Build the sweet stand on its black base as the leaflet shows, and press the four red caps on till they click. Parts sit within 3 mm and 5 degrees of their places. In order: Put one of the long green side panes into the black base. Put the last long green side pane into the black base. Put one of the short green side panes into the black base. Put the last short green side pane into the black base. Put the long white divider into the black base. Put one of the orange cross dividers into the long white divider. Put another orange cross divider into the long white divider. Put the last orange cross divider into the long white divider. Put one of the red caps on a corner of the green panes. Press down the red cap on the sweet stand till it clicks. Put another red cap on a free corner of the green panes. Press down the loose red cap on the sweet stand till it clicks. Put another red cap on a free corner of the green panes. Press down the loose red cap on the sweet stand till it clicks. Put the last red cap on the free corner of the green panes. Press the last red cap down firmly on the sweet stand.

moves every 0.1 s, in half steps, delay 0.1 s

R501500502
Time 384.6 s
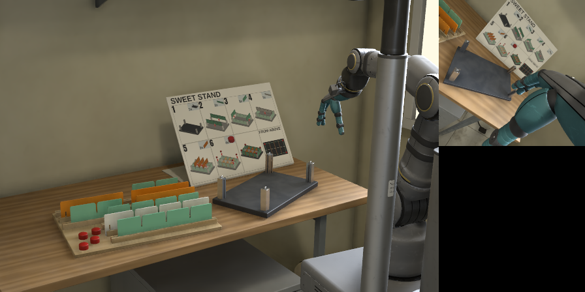C517 R571615659500600500460500592080t513490603i518589604m503589605e608572562

B504502502
B513508506
B525516512
B536523517
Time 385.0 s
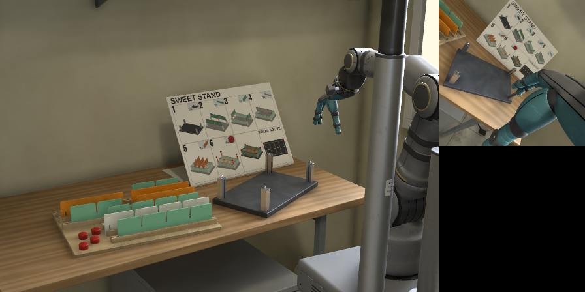C517 R567615660500600500459500591080t513490603i518589604m503589605e606572563

B544528521
B549531524
B550533525
B548531524
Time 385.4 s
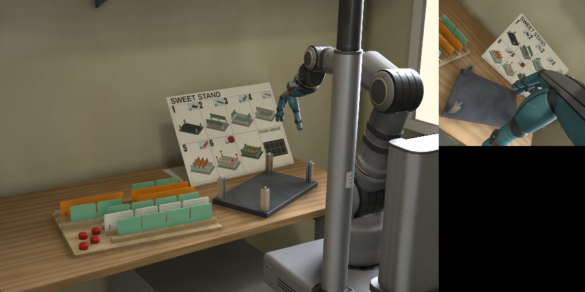C517 R541615671500600500453500588080t513490603i518589604m503589605e588572575

B543528521
B535522517
B524515511
B512507505
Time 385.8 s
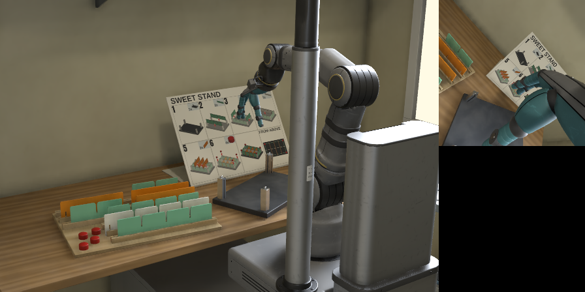C517 R517615678500600500448500585080t513490603i518589604m503589605e569572586

hold
hold
hold
hold
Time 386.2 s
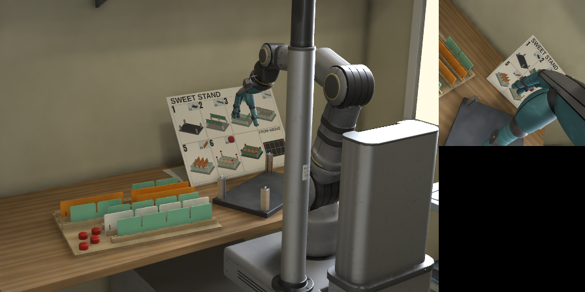C517 R516615679500600500448500585080t513490603i518589604m503589605e566572587

R483518501t500501501i500499501m500498500
R467536499500502500500t500507501i500493501m500493500
R446558495t500511501i500488501m500488500
R431574490500504500500t500514501i500490500m500488500
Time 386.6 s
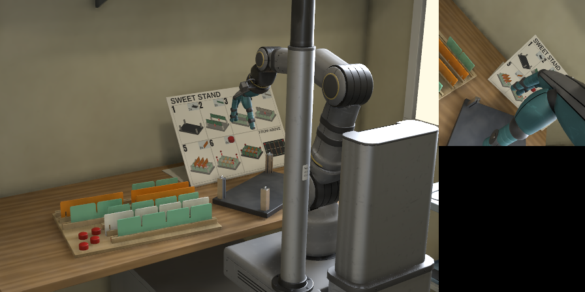C517 R513618678500600500448500585077t513494604i518583606m503585605e565572588

R422584485t500512500i500494499m500488500
R420588480500504500500t500512500i500493499m500488500
R419588473500504500500t500512500i500490500m500488500
R420588469501504502500t500512500i500489500m500488500
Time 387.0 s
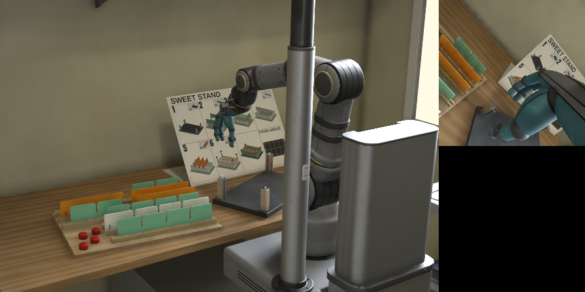C517 R501631676501600500450500587049t513509605i518572606m503570605e561570591

R419586462499504503500t500509500i500489500m500495500
R419584458499504503500t500503500i500495500m500495500
R418582450498504501500m500499500
R419578441501504502500t500506499i500495499m500496499
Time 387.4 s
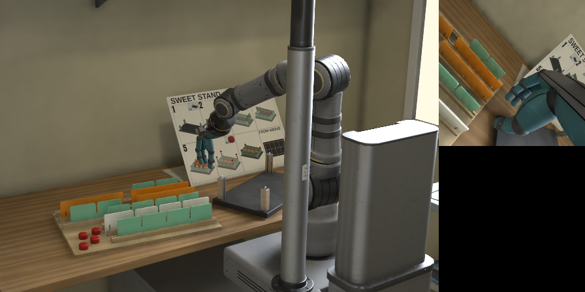C517 R487645670501600500452500588030t513518605i518561606m503561605e555569597

R418572428501506502500t500502500i500497500m500499500
R419562415499506503500t500506499i500495499m500497500
R421546401499506503500t500499500i500501500m500500501
R424528393499506503500t500498500i500501500
